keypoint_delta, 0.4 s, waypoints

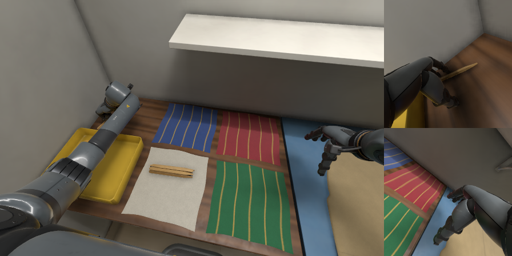R 370 441 268, 0 100 0, 21 0 98, 96, tips 17 -13 122, 29 106 123, 6 107 125, -18 107 121. L -376 612 562, 2 100 2, 97 -1 -23, 45, tips 17 -6 124, 28 -91 125, 6 -44 65, -13 -42 58. Base. Head 11 50. Camera 628, 0 77 64, 100 0 0

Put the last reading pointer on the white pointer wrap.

R500500500t500500500 L499501500495500502508501499t500496499i500507500m500500500r500500500
